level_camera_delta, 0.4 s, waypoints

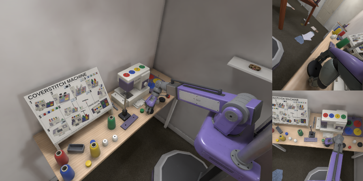R 195 906 780, 0 100 1, -60 1 -80, 53, tips 15 12 122, 24 81 123, 6 80 123, -8 30 75, -18 32 67. Base. Camera 921, 6 66 75, 100 -8 0

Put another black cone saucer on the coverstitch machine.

R500489499500500500485t500510499i500496500m500493499r500499494l502499494 B500500500
